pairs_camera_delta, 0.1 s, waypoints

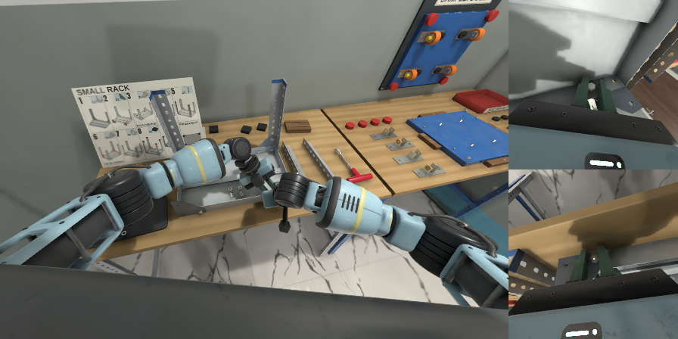R 73 108 647, -8 27 96, -98 16 -13, 19. L 64 80 663, 57 69 46, 82 -49 -29, 17. Base. Head 5 49. Camera 575, 0 -66 -75

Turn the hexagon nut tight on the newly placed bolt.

R: position x=+7 y=+1 z=-32 rotation rx=-0.1 ry=-0.1 rz=-0.3 | L: position x=-17 y=-26 z=-12 rotation rx=-0.1 ry=+0.1 rz=+0.4 grip=-1 | base forward=+0 left=+0 turn_left=+0.0 | head pan=+0.8 tilt=+0.0
